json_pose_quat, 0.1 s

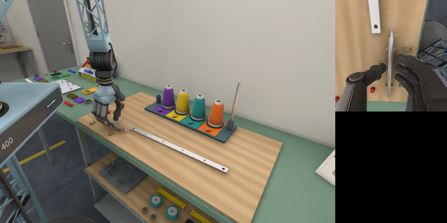R 298 352 51, -1 1 -100, -64 -77 0, 23, tips 0 -24 176, 30 23 178, 0 22 178, -30 23 178. Base. Camera 531 -416 526, 3 87 -49, 100 -3 2
{"arm": {"position": [0.298, 0.352, 0.051], "rotation": [0.001, -0.940, 0.342, 0.006], "gripper": 0.023, "thumb": [0.000, -0.024, 0.176], "index": [0.030, 0.023, 0.178], "middle": [0.000, 0.022, 0.178], "ring": [-0.030, 0.023, 0.178]}, "base": [0.000, 0.000, 0.000]}

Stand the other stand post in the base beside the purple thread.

{"arm": {"position": [0.298, 0.353, 0.036], "rotation": [0.002, -0.940, 0.342, 0.008], "gripper": 0.014, "thumb": [0.000, -0.019, 0.176], "index": [0.030, 0.018, 0.178], "middle": [0.000, 0.017, 0.178], "ring": [-0.030, 0.017, 0.178]}}
